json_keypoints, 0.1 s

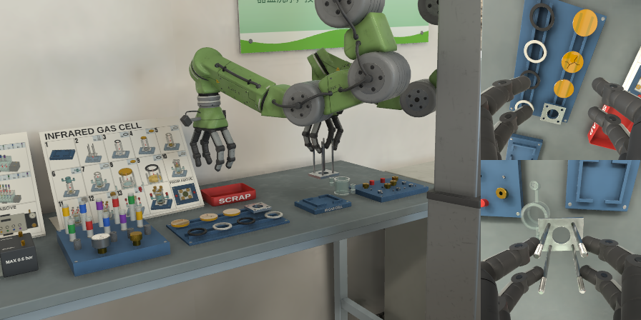R 419 -114 155, 1 -1 -100, 17 98 -1, 42, tips 18 -28 147, 18 29 146, -18 29 146, -18 -28 146. L 467 279 173, 0 0 -100, 100 0 0, 65, tips 18 41 147, 18 -40 146, -18 -40 146, -18 40 146. Base. Camera -586 1098 467, 74 -64 -21, -66 -75 -5
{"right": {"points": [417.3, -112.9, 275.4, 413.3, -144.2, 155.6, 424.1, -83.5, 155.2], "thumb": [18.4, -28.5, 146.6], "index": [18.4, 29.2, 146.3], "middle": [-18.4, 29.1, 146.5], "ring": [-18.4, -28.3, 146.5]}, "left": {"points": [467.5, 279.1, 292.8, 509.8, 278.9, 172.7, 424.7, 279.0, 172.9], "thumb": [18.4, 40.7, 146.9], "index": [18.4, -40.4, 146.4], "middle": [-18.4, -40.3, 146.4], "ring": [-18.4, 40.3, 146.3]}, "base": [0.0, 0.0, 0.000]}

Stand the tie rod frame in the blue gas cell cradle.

{"right": {"points": [382.6, -66.6, 275.0, 377.5, -90.2, 155.2, 387.1, -44.3, 154.9], "thumb": [18.4, -21.1, 144.8], "index": [18.4, 19.8, 144.0], "middle": [-18.4, 19.0, 144.5], "ring": [-18.4, -19.1, 144.6]}, "left": {"points": [467.3, 278.8, 293.1, 509.8, 278.5, 173.0, 424.5, 278.7, 173.1], "thumb": [18.4, 40.5, 146.9], "index": [18.4, -40.3, 146.6], "middle": [-18.4, -40.3, 146.6], "ring": [-18.4, 40.3, 146.6]}, "base": [0.0, 0.1, 0.000]}
